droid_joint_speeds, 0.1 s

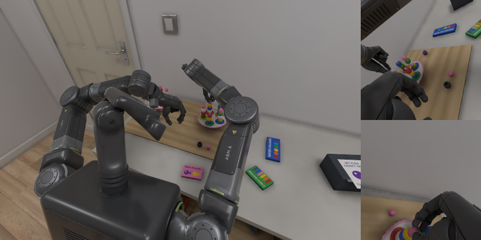R joints 132 9 -102 58 76 -90 83, 721 -96 892, 1 0 -100, 80 -60 1, 5, tips 14 36 124, 24 56 125, 6 56 125, -10 41 62, -21 39 56. L joints 126 31 -75 111 91 -76 36, 483 2 920, 0 0 -100, -66 75 0, 25, tips 15 -27 125, 24 -66 126, 6 -66 125, -10 -40 66, -21 -39 60. Torso joints 85. Base. Camera -40 -248 1403, 71 30 -64, 34 -94 -7

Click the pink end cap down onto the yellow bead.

[0.11, -0.09, 0.10, -0.23, 0.04, -0.11, -0.20, 0.96, -0.005, -0.020, 0.005, 0.001, 0.015, 0.005, 0.000, 0.015, 0.005, 0.000, 0.000, 0.000, 0.000, 0.000, 0.000, 0.01, 0.01, 0.01, 0.04, 0.00, 0.00, 0.03, 0.74, 0.000, 0.000, 0.000, 0.000, 0.000, 0.000, 0.000, 0.000, 0.000, 0.000, 0.000, 0.000, 0.000, 0.000, 0.000, 0.002, 0.000, 0.000, 0.00]
